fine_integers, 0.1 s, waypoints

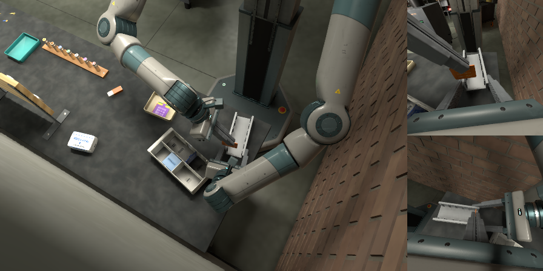R 487 127 943, -10 55 -83, 98 21 3, 1. L 486 147 870, -76 -17 -63, -22 98 0, 69. Camera 799 272 1824, -30 -24 -92, -49 87 -7
48746,12730,94333,-16536,-20686,-5345,95,48616,14732,87045,2504,-22391,1224,6907

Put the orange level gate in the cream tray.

47804,2303,95030,-16788,-21001,-6357,1,48582,14626,87014,2651,-22359,1231,5929
